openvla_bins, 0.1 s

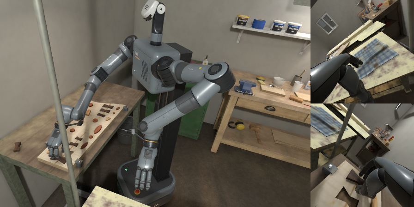R -500 262 1022, -11 84 53, -26 49 -83, 27, tips 17 25 123, 26 69 125, 6 69 125, -13 40 62. L -59 318 869, -11 84 54, 13 -52 84, 96, tips 17 13 122, 29 -106 123, 6 -107 125, -18 -107 121. Base. Camera 1725, 11 -83 -54

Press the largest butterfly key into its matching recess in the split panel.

129 129 131 128 128 128 74 128 128 128 128 128 128 128 128 128 128 128 129 128 128 128 128 128 128 255 128 128 128 128 128 128 128 128 128 128 128 128 128 128 128
